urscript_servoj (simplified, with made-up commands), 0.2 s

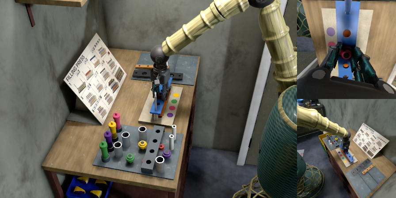R joints 157 3 6 110 -6 -48 -66, 683 -188 103, 0 1 -100, 96 -27 0, 36. Torso joints 475. Camera 405 997 1140, 21 -72 -66, -97 -25 -3
servoj([2.7426, 0.0517, 0.1067, 1.9122, -0.1126, -0.8410, -1.1466])
rq_move(173)
set_torso([0.475])

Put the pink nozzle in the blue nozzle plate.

rq_move(152)
